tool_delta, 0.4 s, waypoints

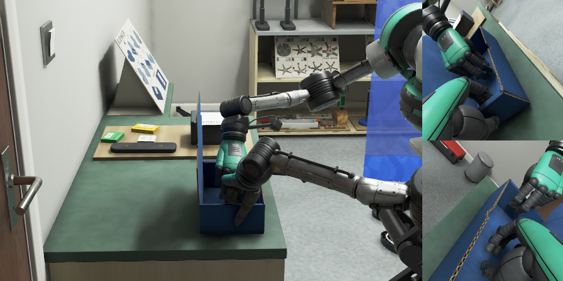R 51 665 1395, -13 99 -1, 4 -1 -100, 15, tips 18 34 123, 23 62 124, 6 66 125, -10 40 65, -21 39 58. L 55 644 1244, -23 97 2, 7 4 -100, 5, tips 13 -44 123, 23 -64 124, 6 -65 124, -10 -44 56, -22 -42 51. Base. Camera 682, 0 35 94, 100 1 0

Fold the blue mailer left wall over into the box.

R496494480501500500537t496476502i501521502m500518501r500500500l500500501 L502499504500502500501t500501500i500499500m500499500r500500500l500500500 B500500500
